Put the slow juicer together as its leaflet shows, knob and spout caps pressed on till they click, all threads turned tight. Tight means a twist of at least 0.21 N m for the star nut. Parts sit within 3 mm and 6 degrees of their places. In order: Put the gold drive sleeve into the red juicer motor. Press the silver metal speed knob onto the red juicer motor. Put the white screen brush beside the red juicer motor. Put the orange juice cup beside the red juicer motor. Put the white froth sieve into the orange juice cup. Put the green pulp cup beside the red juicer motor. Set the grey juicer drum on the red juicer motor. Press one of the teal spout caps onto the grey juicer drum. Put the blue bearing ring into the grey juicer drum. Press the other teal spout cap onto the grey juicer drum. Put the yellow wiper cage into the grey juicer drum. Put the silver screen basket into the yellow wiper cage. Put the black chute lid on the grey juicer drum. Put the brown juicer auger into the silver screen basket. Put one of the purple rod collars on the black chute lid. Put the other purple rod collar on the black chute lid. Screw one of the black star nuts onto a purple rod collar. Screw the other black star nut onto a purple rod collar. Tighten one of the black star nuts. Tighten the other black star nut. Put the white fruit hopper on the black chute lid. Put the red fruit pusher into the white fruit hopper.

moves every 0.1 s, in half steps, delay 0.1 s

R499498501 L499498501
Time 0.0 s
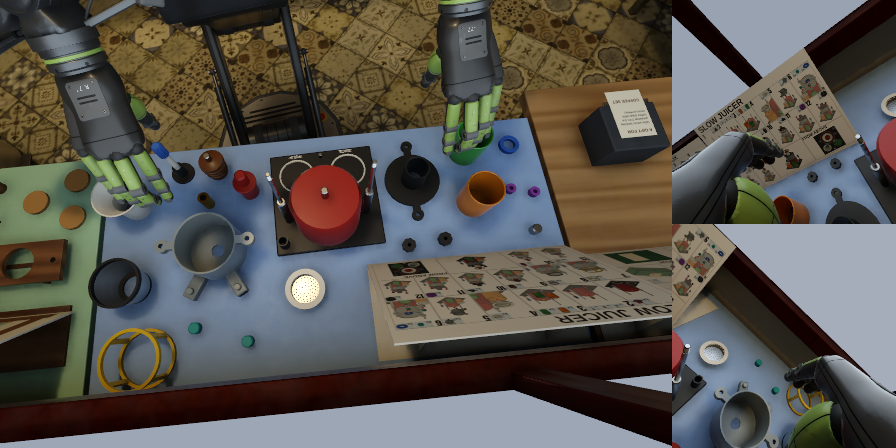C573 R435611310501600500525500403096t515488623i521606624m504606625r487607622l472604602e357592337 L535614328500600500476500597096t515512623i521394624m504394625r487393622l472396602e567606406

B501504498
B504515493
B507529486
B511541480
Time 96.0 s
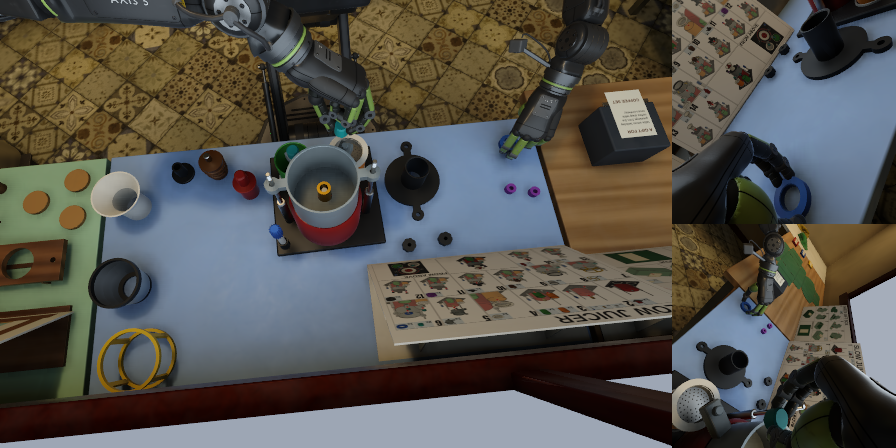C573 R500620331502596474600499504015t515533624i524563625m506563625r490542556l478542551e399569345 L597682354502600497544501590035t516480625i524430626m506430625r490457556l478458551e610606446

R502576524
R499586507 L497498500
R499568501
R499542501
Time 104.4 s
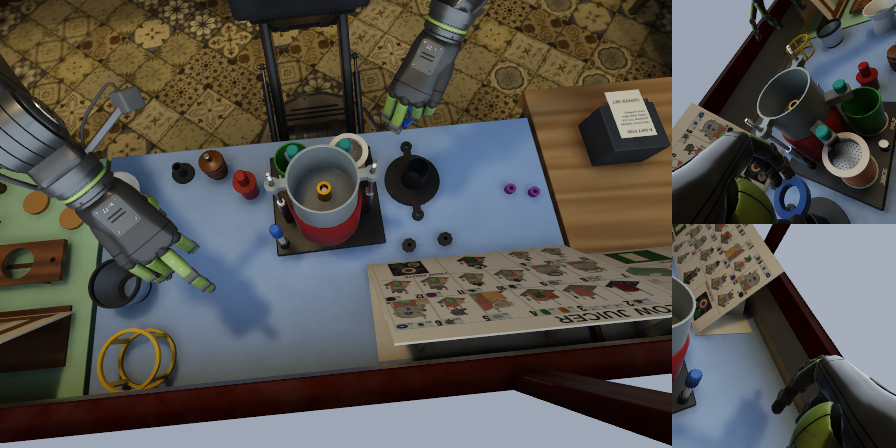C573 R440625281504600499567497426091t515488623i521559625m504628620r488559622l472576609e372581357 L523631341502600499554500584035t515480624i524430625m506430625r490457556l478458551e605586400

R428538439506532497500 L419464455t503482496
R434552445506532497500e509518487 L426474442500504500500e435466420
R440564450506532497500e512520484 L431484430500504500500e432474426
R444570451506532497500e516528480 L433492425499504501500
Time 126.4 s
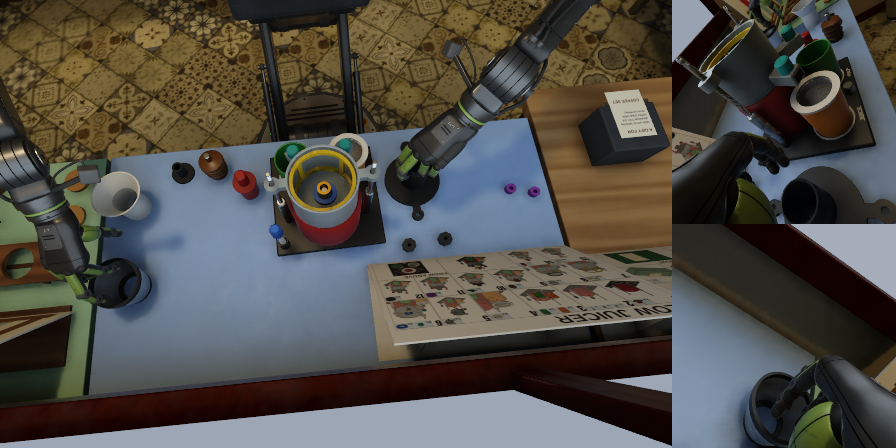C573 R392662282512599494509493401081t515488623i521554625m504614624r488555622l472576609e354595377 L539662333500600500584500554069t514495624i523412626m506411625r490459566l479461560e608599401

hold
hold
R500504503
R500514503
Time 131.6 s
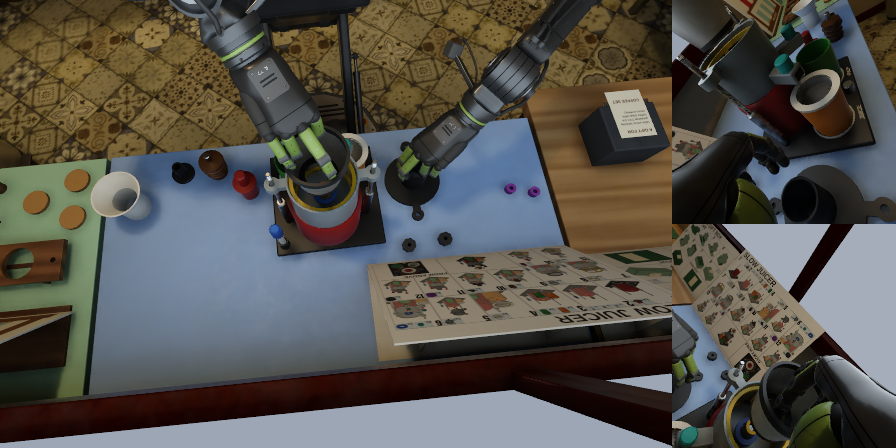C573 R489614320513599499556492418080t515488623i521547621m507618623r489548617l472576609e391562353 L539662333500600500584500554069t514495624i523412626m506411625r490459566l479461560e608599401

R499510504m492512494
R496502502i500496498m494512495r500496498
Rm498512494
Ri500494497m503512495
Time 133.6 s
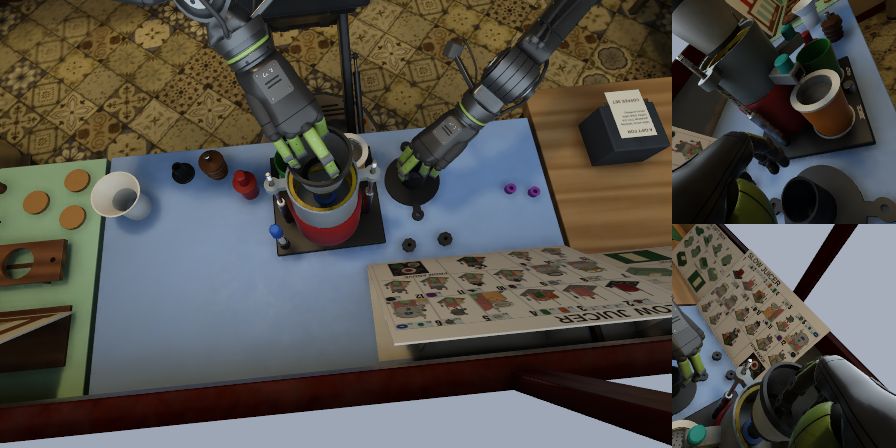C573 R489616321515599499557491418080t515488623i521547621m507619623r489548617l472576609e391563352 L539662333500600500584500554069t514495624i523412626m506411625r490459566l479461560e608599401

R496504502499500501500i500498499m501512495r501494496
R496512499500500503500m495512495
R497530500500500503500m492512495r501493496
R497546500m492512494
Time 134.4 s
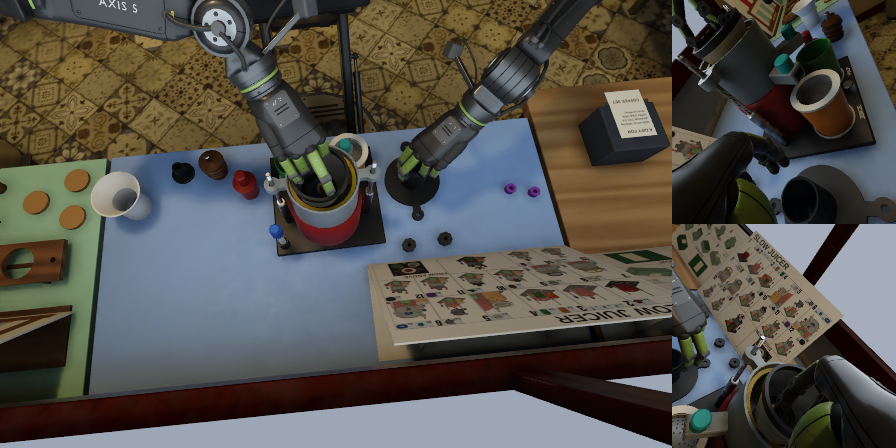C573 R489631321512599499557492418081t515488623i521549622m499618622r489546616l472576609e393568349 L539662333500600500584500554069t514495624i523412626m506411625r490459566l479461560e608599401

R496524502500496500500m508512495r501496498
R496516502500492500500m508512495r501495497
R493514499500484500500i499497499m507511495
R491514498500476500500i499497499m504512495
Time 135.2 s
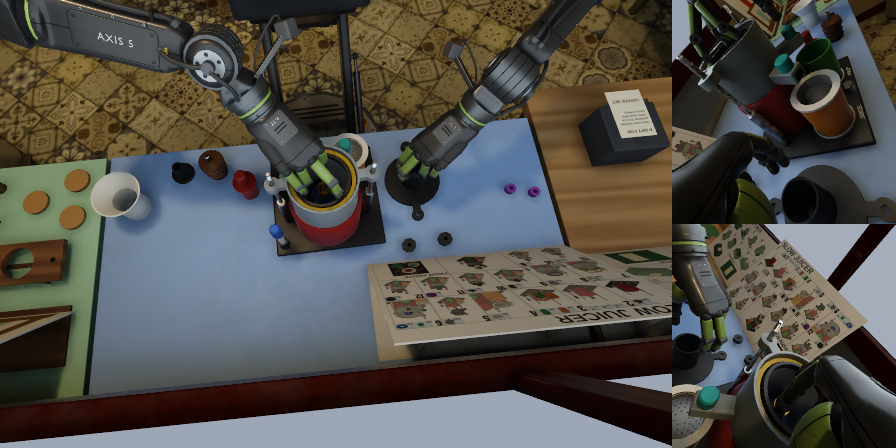C573 R488637320513599501571491430081t515488623i521548621m506619623r488547617l472576609e389574348 L539662333500600500584500554069t514495624i523412626m506411625r490459566l479461560e608599401

R499500501m492511494
Ri499496498m495512495r502494496
Ri499495498m499512495
Rm504512495
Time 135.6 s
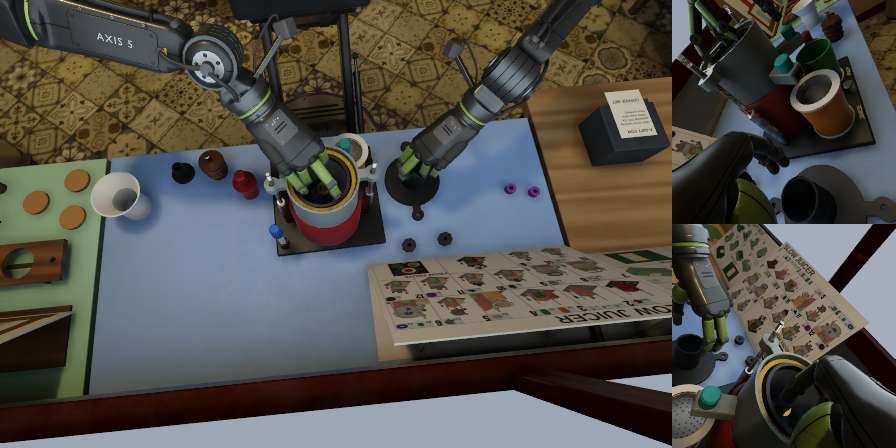C573 R488637320513599501571491431081t515488623i521549622m500618623r488546616l471576609e389574348 L539662333500600500584500554069t514495624i523412626m506411625r490459566l479461560e608599401

Rm508512495
R497500500501498501500i500495497m508512495
R497500500501494501500m508512495
R497500503501490501500i500496498e501496501
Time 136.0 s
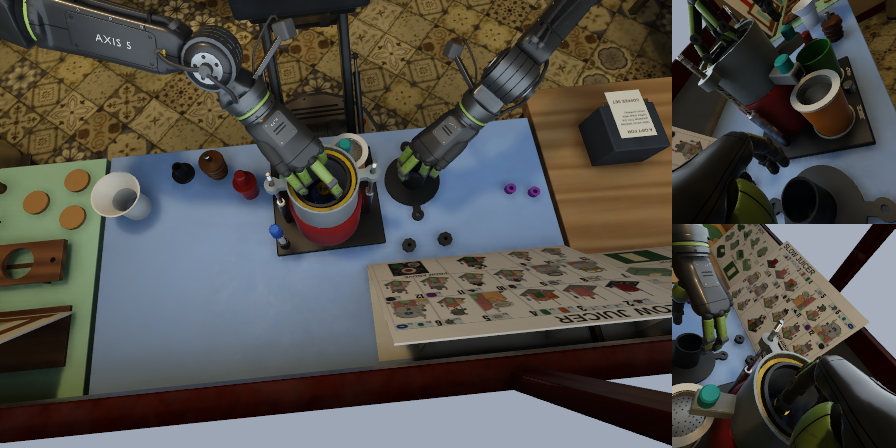C573 R487637320513599501572492431081t515488623i521548621m507618623r488547616l472576609e389574348 L539662333500600500584500554069t514495624i523412626m506411625r490459566l479461560e608599401

R497500503500486500500i499497499m501512495
R499500501500486500500i499497499m496512495
R497500500500488500500m492512495r501493496
Rm492512494
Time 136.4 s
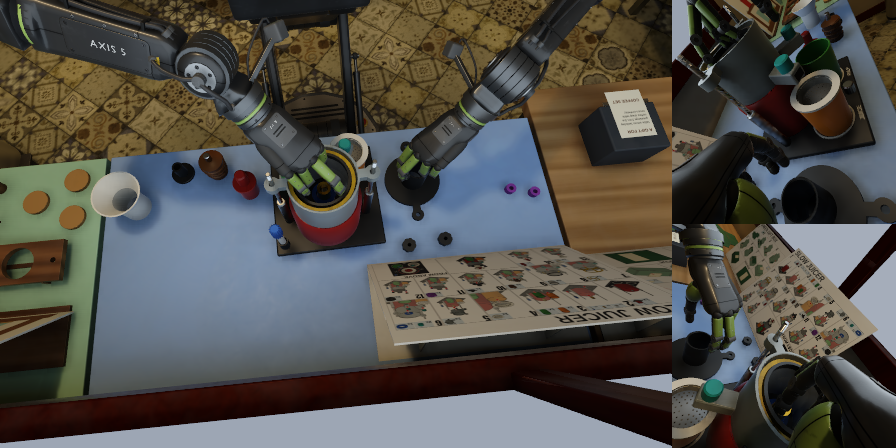C573 R487637320513599502578491438080t515488623i521548621m506618623r488547616l472576609e388574348 L539662333500600500584500554069t514495624i523412626m506411625r490459566l479461560e608599401

Rm492512494
Ri500496498
R499500501m498512495r502495497
Rm503512495
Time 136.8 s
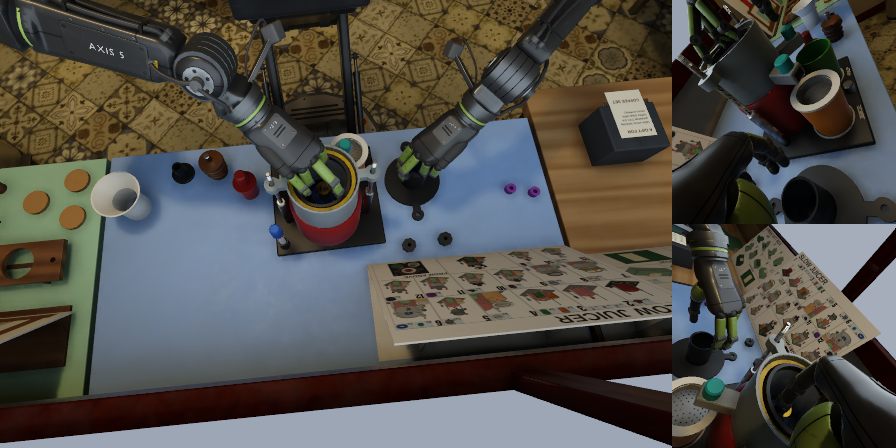C573 R487637320513599502579491440081t515488623i522549622m500618623r488545616l472576609e388574348 L539662333500600500584500554069t514495624i523412626m506411625r490459566l479461560e608599401

Ri499495497m507512495r501496497
R499500501501498501500i499494497m508512495r500497498
R499500501501494501500m508512495
R497500503500490500500i499496498m506512495r501495497
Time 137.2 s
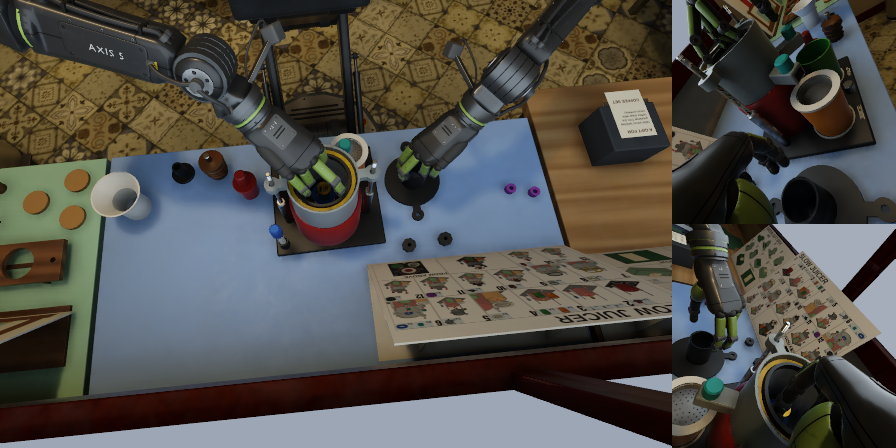C573 R487637319512599503580492440080t515488623i522548621m506618623r489546616l472576609e388574348 L539662333500600500584500554069t514495624i523412626m506411625r490459566l479461560e608599401

R496500502500486500500m502512495
R497500500500486500500m497512495
R499500501500488500500i500498499m492512495
R499500501m492512495
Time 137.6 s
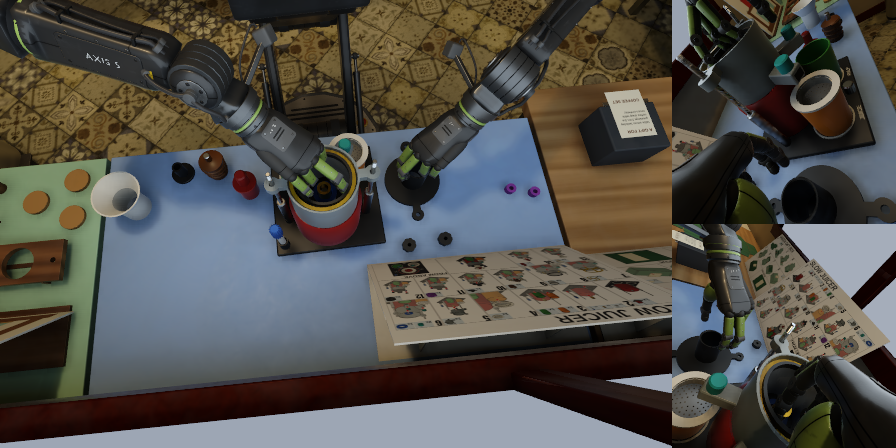C573 R487637319512599503585491448080t515488623i521547621m507618623r490546616l472576609e387576348 L539662333500600500584500554069t514495624i523412626m506411625r490459566l479461560e608599401

Rm492512495r500495497
Ri499496498m493512495
Rm496512495
Ri499494497m501512495r500496498
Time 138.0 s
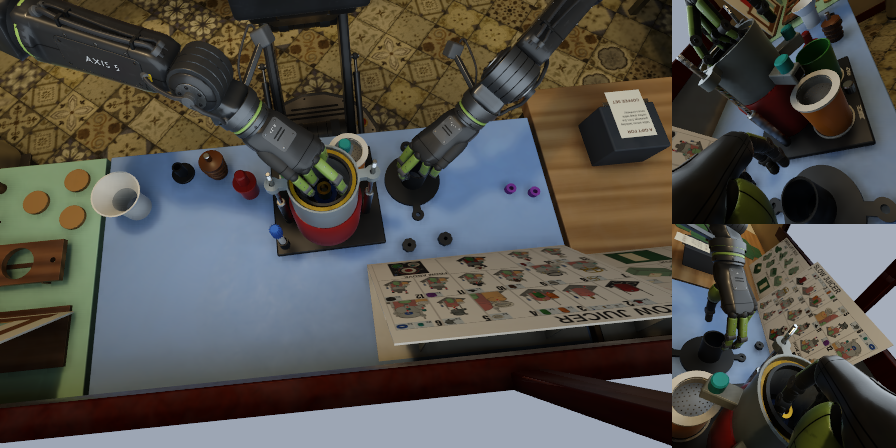C573 R487637319512599504586491450081t515488623i522549621m500618623r489545615l472576609e387577348 L539662333500600500584500554069t514495624i523412626m506411625r490459566l479461560e608599401

Rm506512495r500497498
R497500500501500501500i500497498m503507497r500498499
R499500501501498501500i499500500m498501500r500499500
Rt500498500i500503501m497500500r500501500l500502500
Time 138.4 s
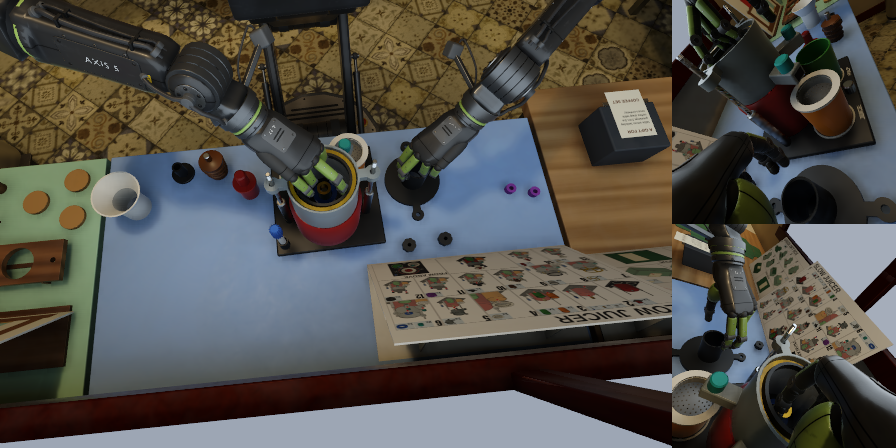C573 R487637319512599504586492450081t515488623i522549621m503618623r489546616l472576609e387577348 L539662333500600500584500554069t514495624i523412626m506411625r490459566l479461560e608599401

R497500503500498500500t500496499i500505501r500504500l500505500
Ri501517502m499498500r499516503l500511500
R499498501t500499500i501530503m501493501r498534505l500519496
R500492503t500504502i500538504m502491502r500537505l501517496e504490501
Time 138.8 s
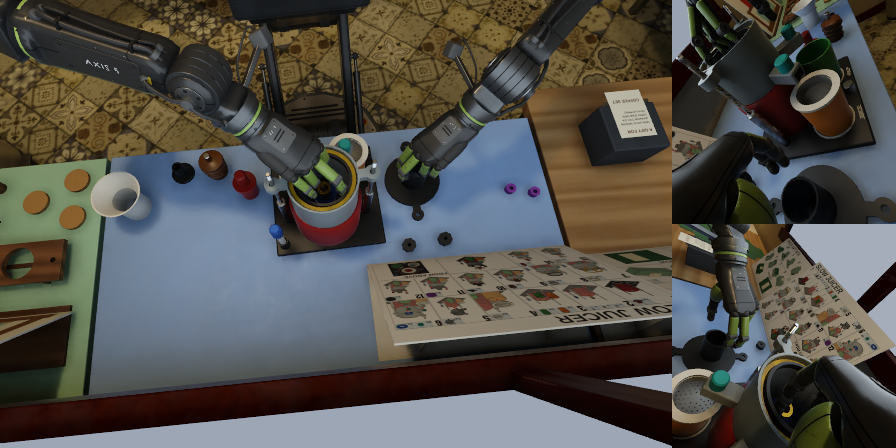C573 R487637319512599504587492451089t515484622i522559623m501617623r488555618l472585610e386577348 L539662333500600500584500554069t514495624i523412626m506411625r490459566l479461560e608599401

R500484503500502500500t500507502i499535502m503492501r500538503
R499472501t500507502m502495501r501522501
R499460501i499510499m501497500r500515500l500503499
R499458501m501495501
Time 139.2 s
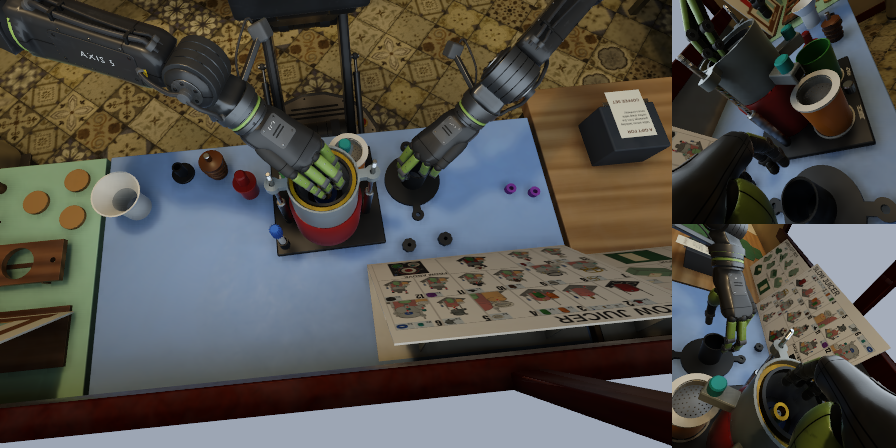C573 R487633319512599504586492450096t515491624i521599626m503608625r488597622l473599605e387575349 L539662333500600500584500554069t514495624i523412626m506411625r490459566l479461560e608599401

R497466503m500494500
R497478503i500501500
R499488501m500498500
hold
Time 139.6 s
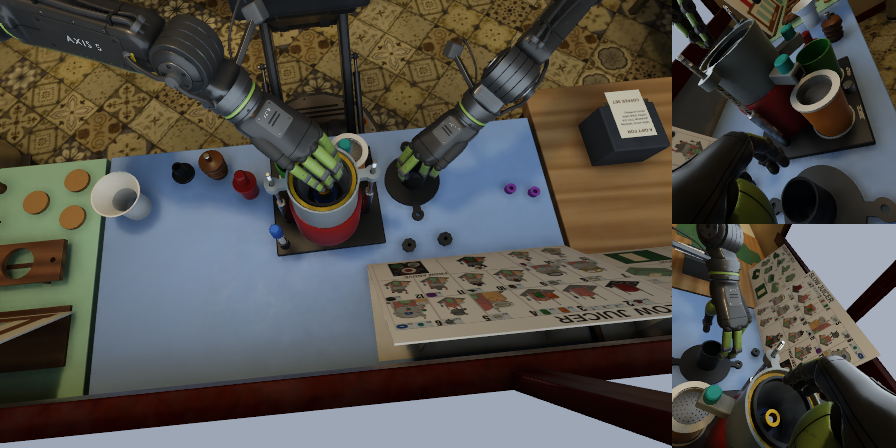C573 R487627319512599504586492450094t515492624i521601626m504602625r488601622l472600605e386573350 L539662333500600500584500554069t514495624i523412626m506411625r490459566l479461560e608599401

hold
hold
hold
Rt500499500i501501500r500494500l500501500
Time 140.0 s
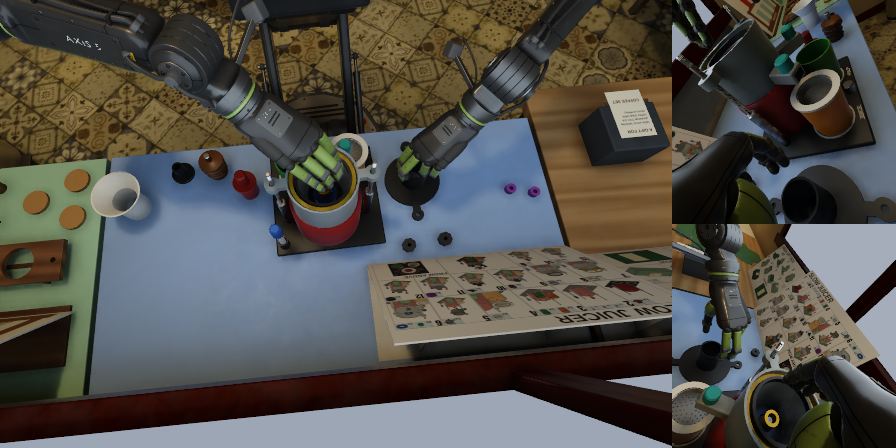C573 R487627319512599504586492450094t515492624i521601626m504602625r488601622l472599605e386573350 L539662333500600500584500554069t514495624i523412626m506411625r490459566l479461560e608599401

Rt500498499i502503499m501502500r500468495l501484505
Rt500496499i502504499m502504500r501446475l505453497
Rm502504500r502448451l507440472
Rr501470450l505457452
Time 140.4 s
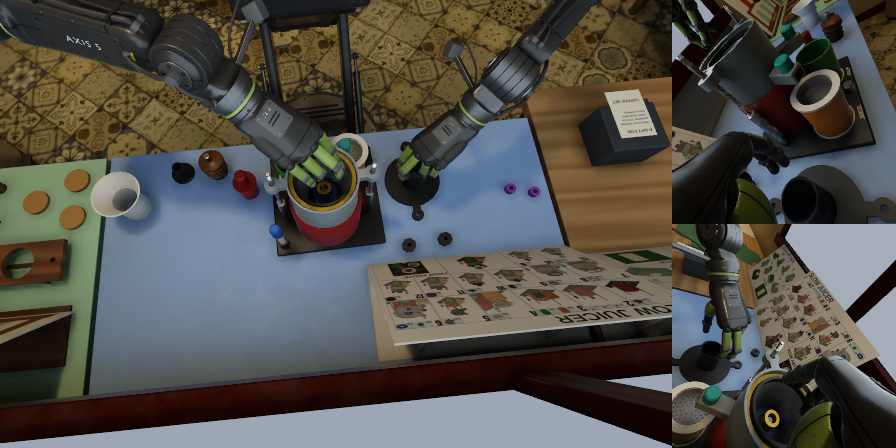C573 R487627319512599504586492450096t515489623i523603625m505604625r490558609l475568608e386573350 L539662333500600500584500554069t514495624i523412626m506411625r490459566l479461560e608599401

Rr500491469l501485460
Rr501499490l500500482
Rr501500498l501500496
R490494505t500510501i500489501m500489500r501500498l501500496 L499506501t501493500i500504500m500505500
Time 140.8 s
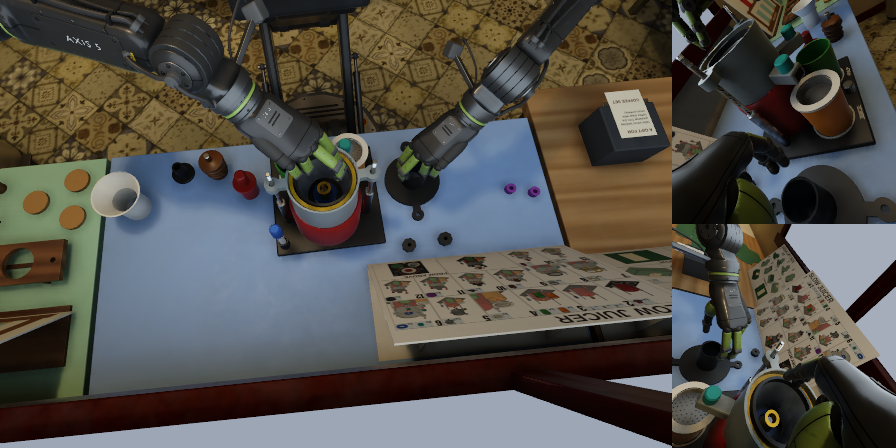C573 R487627319512599504586492450096t515488623i523605624m506606625r490540568l478539563e386573350 L539662333500600500584500554069t514495624i523412626m506411625r490459566l479461560e608599401

R475488509499498501500t500511501i500488501m500488500 L497526503
R453478519499496501500t500513501i501488500m500488500r500500499 L496540502i500504500m500505500
R429472527499492501500t500512500i501490500m500488500e441504540 L496538502t500495500i500504500m500505500
R412480533499490504500t500513500i500489500m500488500 L499524501t500496500i500504500m500505500
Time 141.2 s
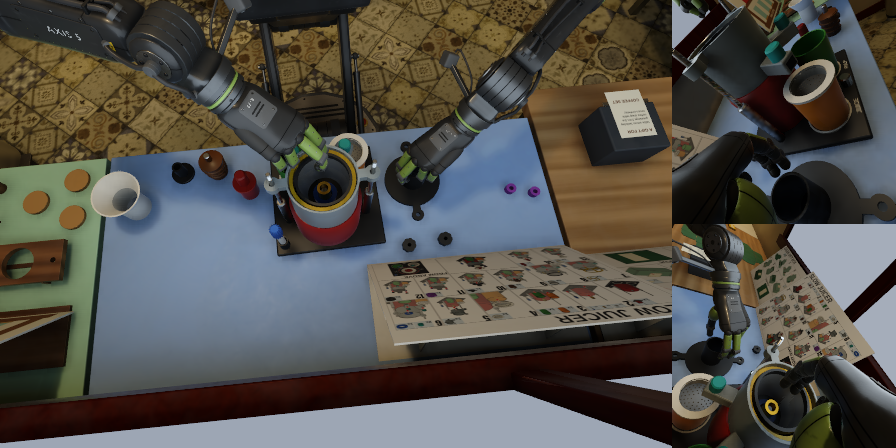C573 R480624322511599504588492452078t515500624i524592625m506593625r490540566l479539559e382573353 L539668333500600500584500554058t515489624i523416626m506416625r490459566l479461560e607601400

R408504535497490506500t500512500i500488500m500488500 L499510501t500496500i500504500m500505500
R408526535497490506500t500512500i500489500m500488500 Lt500496500i500505500m500505500
R408540535499490504500t500511500i500488500m500488500 Lt500496500i500505500m500505500
R409548533499490504500t500510500i500489500m500488500 Lt500501500i500505500m500501500
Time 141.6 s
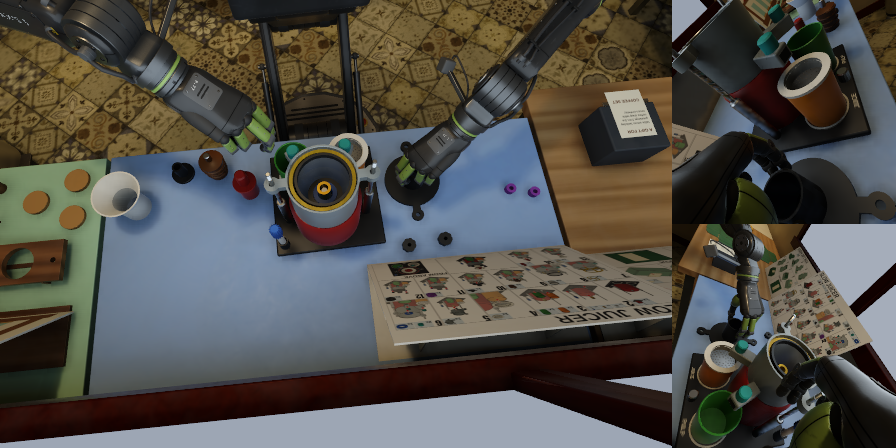C573 R460626329507600502591494459048t515515624i524578626m506578625r490540566l479539559e366579364 L539671333500600500584500554049t515485624i523421626m506422625r490459566l479461560e607602400

R412552533499490504500t500508500i500494500m500495500 Li500505500
R419558531499490504500t500502500i500496500m500496500 Lt500496500i500502500m500502500
R427570528497490506500t500503500 Lt500488499i500503499m500506499r500500498l500500498
R436578525499490507500t500503499i500496499m500496499 Lt501481497i499506499m500508498r500500497
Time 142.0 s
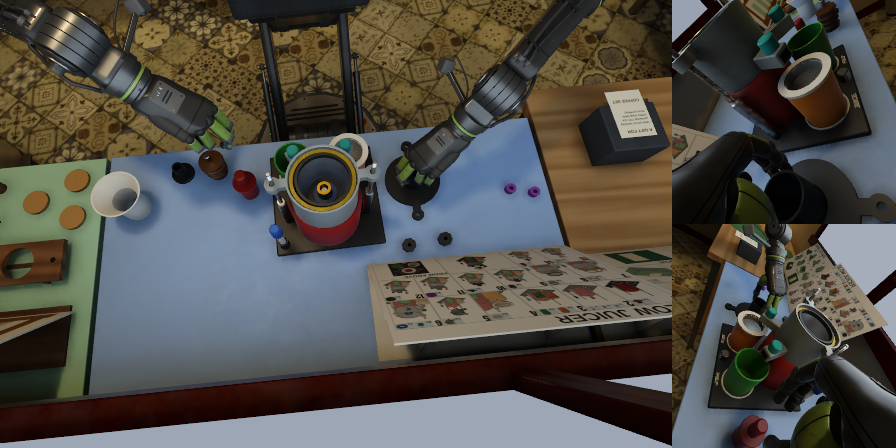C573 R441639335504600501594496466032t515523625i524569626m506570625r490540566l479539559e353591380 L539671333500600500584500554048t515486624i524424626m506423626r490459566l479461559e607602400

R441582522497490506500t500502500i500499500m500499500 Lt501481497i499507499m500508498l501500497
R450574519499490504500 Lt501481497i499509499m500510498r500500497
R464556516499494504500 Lt501482497m500510497r500500497l501499497
R478534509i500501500
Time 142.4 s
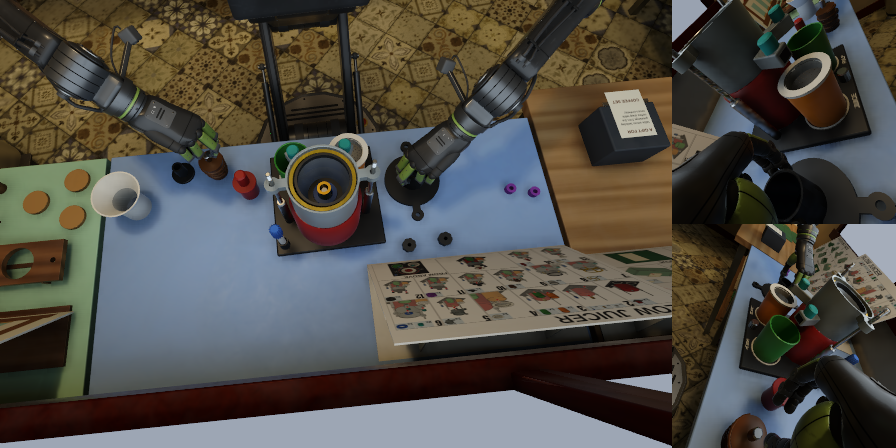C573 R429656339501600500596499473028t515525624i524568626m506568625r490540566l479539559e348599391 L539671333500600500584500554045t515484624i523424626m506423626r490459562l479461556e607602400

R492512506499498501500 Lr500500497l500500498
R499500501 Lr500500497l500500498
hold
Lr500499497l500499498
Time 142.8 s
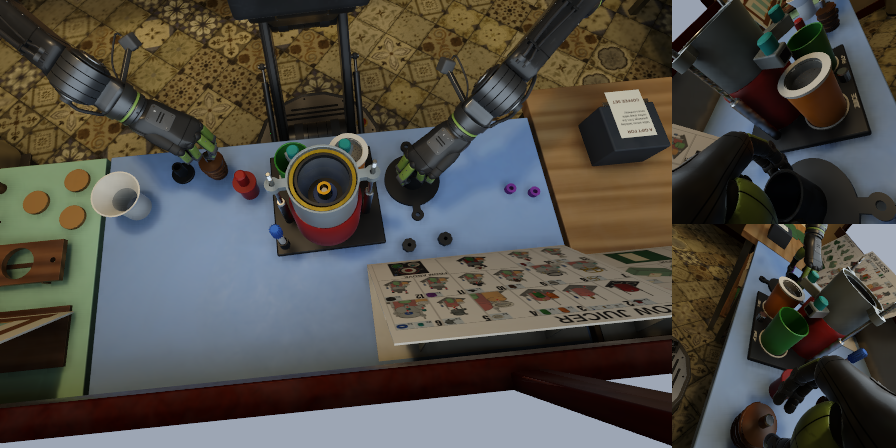C573 R427659340500600499596500474029t515525625i524569625m506568625r490540566l479539559e347600394 L539671333500600500584500554045t515484624i524424626m506423625r491460559l479460553e607602400

R500498503
R500500503t500505500i500495500m500495500
R501514501t500506500 Lr499499499l500499499
R501530501i500495500m500495500
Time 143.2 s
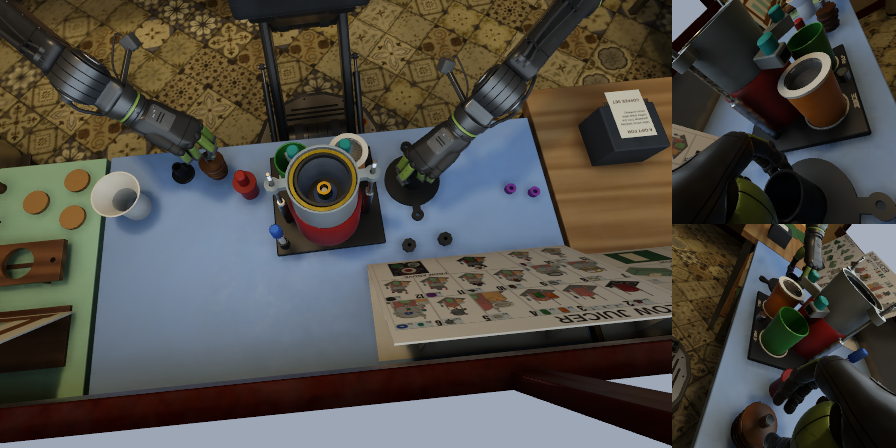C573 R427659340500600499596500474025t515527625i524566626m506566625r490540566l479539559e347600394 L539671333500600500584500554045t515484624i524424626m506424625r491459557l479459552e607602399

R501534501t500505500i500494500m500495500
R500528500t500505500i500495500m500495500
R500516500t500505500i500494500m501495500
Rt500505500i500498500m501495500
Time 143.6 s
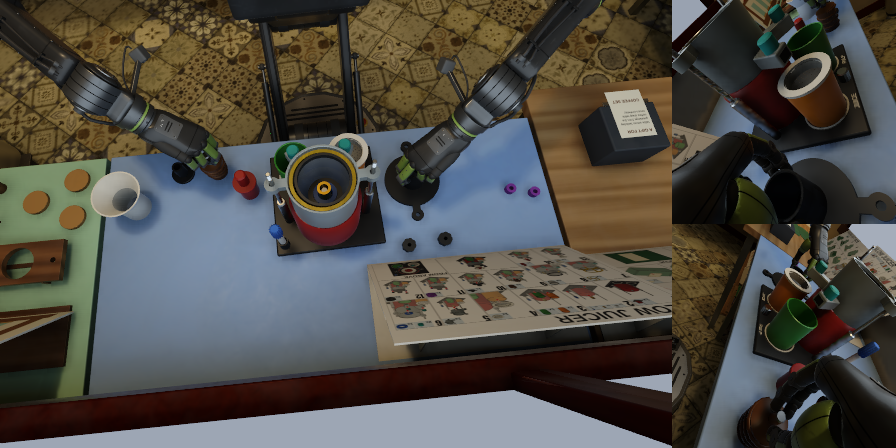C573 R427666340500600499596500474012t515533625i524560626m506560626r490540566l479539559e348601392 L539671333500600500584500554045t515484624i524424626m506424625r490458556l478459551e607602400

R500498503t500505500i500500499m500495500
Rt500502499i499498499m500499499
Rt500507498i499495499m499497498r500501499l500500499
Rt501509496i499494499m500496497r500500497l501500497
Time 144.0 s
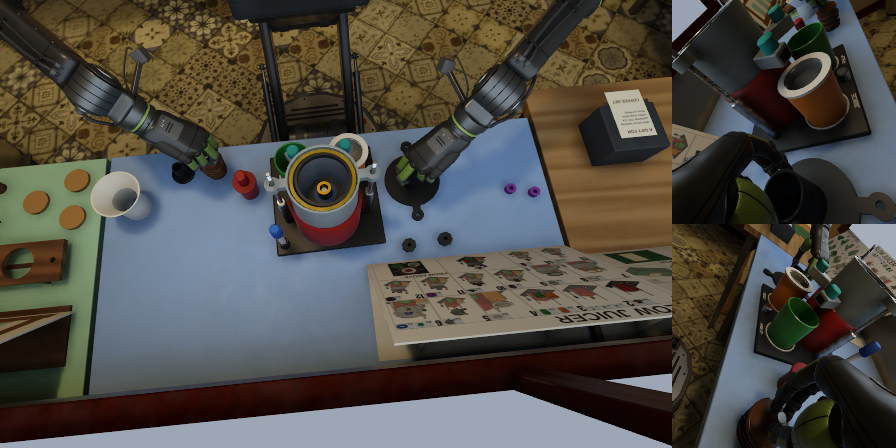C573 R427667340500600499596500474008t515535625i524559625m506558626r490540566l479539559e348601392 L539671333500600500584500554045t515484624i524424626m506424625r490458556l478459551e607602400

Rt501510496m500495497
Rr500500497
Rt501510497i499495498r500500497l501500497
Ri499494498
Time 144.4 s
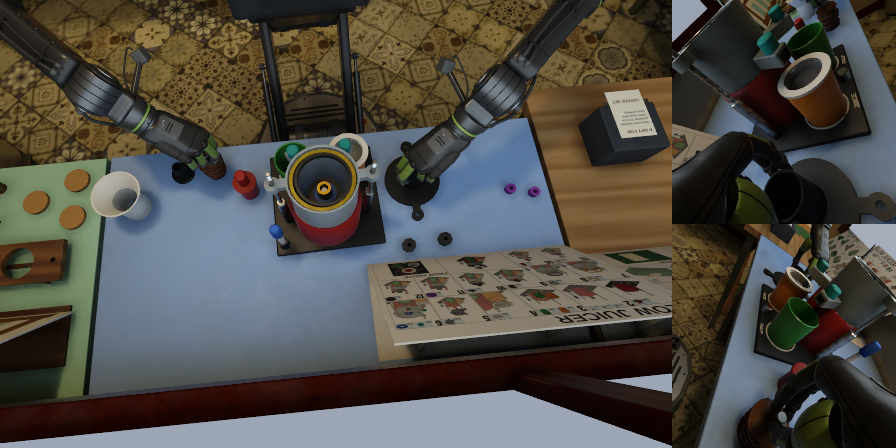C573 R427667340500600499596500474006t515536624i524557625m507557625r491540563l479539557e348601392 L539671333500600500584500554045t515484624i524424626m506424625r490458556l478459551e607602400

Rr500500497
Rt501511497r500500497l500500498
Rm499495498
R503498500t501512496r499501497l500501498
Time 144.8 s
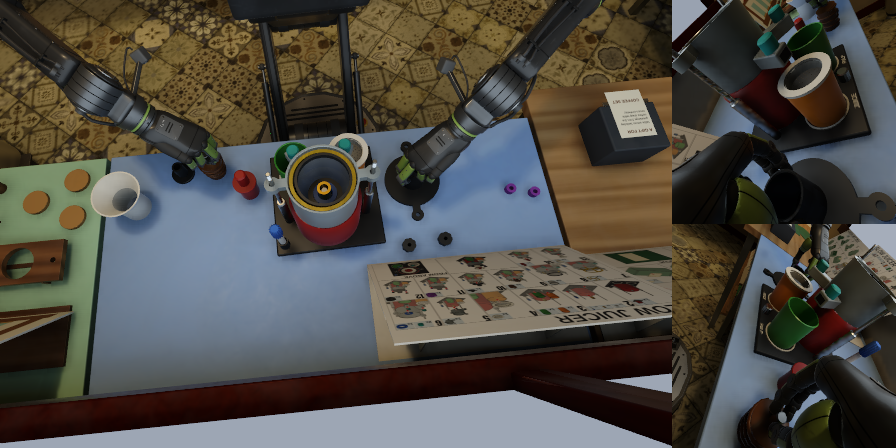C573 R427667340500600499596500474006t515536624i524557625m507557625r491540559l479539554e348601392 L539671333500600500584500554045t515484624i524424626m506424625r490458556l478459551e607602400

hold
Rl500501499
hold
hold
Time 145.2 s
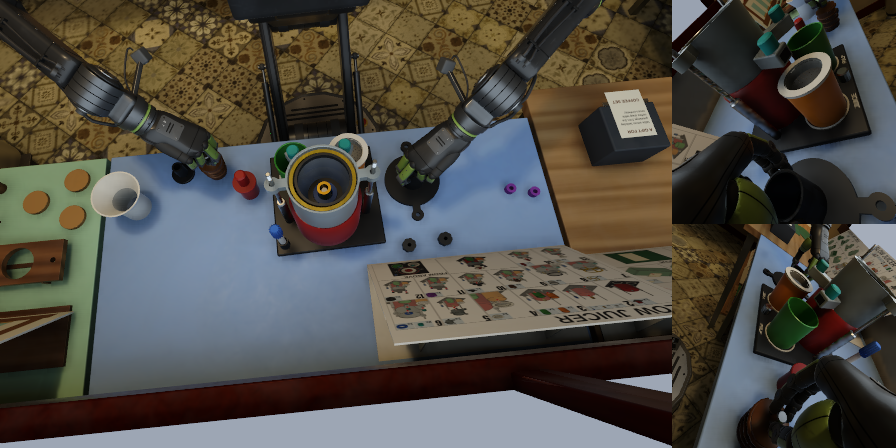C573 R427667340500600499596500474005t515537624i524557625m506557625r490540557l479540552e348601391 L539671333500600500584500554045t515484624i524424626m506424625r490458556l478459551e607602400

R500486503i498494498r500502499l500501499
R501468501
R511442497500502500500
R525418491500506500500
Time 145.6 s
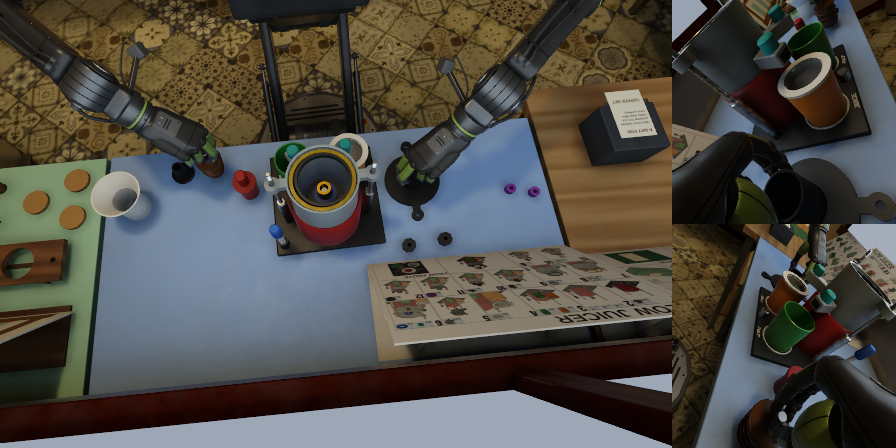C573 R428662340500600499596500473006t515537624i524558625m506557625r490542556l478541551e347601392 L539671333500600500584500554045t515484624i524424626m506424625r490458556l478459551e607602400

R539406484500508500500t502512496i499492497r500501499l500501500e513468466 Le501500499
R549404480500510500500t502513496m500494498e519458453
R554404477500512500500e525452447
R557408477503512500500e532450442
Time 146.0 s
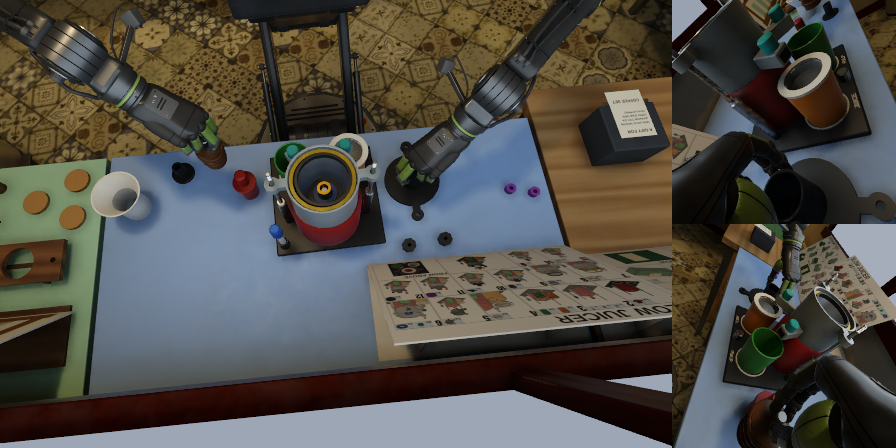C573 R437643336500600499594500467005t515537624i524557625m506556625r490543556l478542551e350595386 L539671333500600500584500554045t515484624i524424626m506424625r490458556l478459551e607602400

R564414475503512500500e541442438
R571422470500512500500e550438437
R577428467499512499500e559438440
R579430467500512500500
